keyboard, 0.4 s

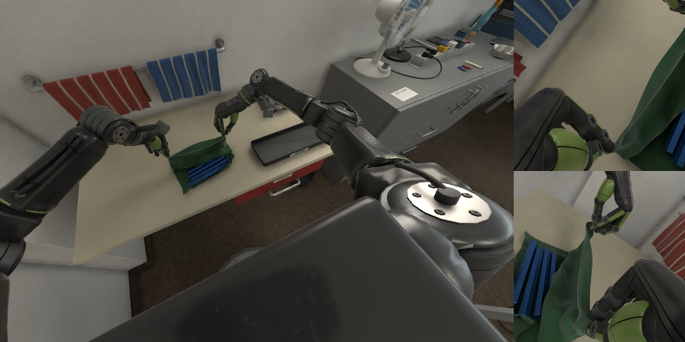R -126 477 483, -26 95 -16, -91 -30 -28, 0, tips 13 38 125, 18 51 126, 5 51 127, -12 47 121, -28 49 110. L -313 462 362, 0 99 -11, 9 -11 -99, 0, tips 11 -54 120, 22 -47 124, 4 -61 124, -13 -50 122, -28 -53 110. Base. Head -26 57. Camera 1348, 0 84 54, 100 0 0

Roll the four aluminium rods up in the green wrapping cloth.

R> a1 f5 w2 e1 L> a2 f6 w2 k1 q4
